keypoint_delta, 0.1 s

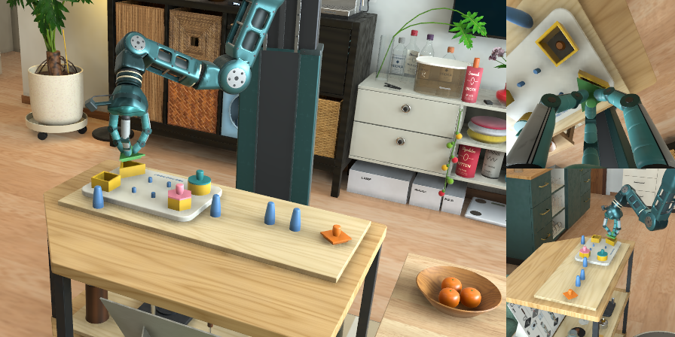R -267 552 1442, 0 100 0, -4 0 100, 11, tips 0 -13 152, 13 7 152, -13 7 151. Base. Camera 647, 3 38 93, 100 -7 0

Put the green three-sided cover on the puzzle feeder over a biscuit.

R500504499500500511501501489t500519489i475485482m523487484 B500500500
